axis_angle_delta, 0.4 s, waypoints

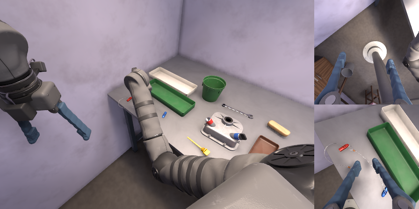R 672 -272 77, 48 -30 -82, -10 -95 29, 36. L 415 82 288, 0 0 -100, -41 -91 0, 124. Camera 92 -39 630, 62 -34 -70, -48 -88 0

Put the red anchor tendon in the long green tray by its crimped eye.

right position: 1.0 1.1 -2.8; rotation: 0.27 -0.70 0.66 0.3
left position: 0.0 0.1 0.0; rotation: 0.82 0.51 0.27 0.1
